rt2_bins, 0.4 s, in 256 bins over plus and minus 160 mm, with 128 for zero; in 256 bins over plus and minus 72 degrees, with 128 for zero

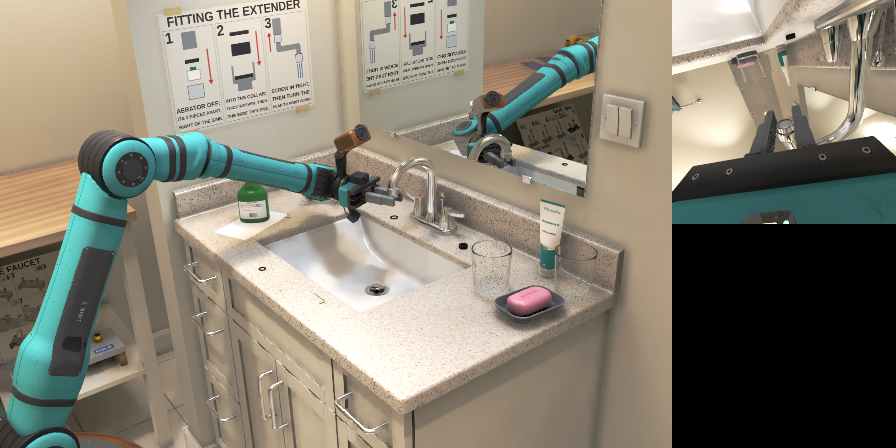R 726 560 103, 90 -43 -1, 43 90 0, 23. Base. Camera 927 -971 733, -20 89 -41, 98 19 -6

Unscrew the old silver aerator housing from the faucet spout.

0 127 128 128 128 128 117 255 128 128 128
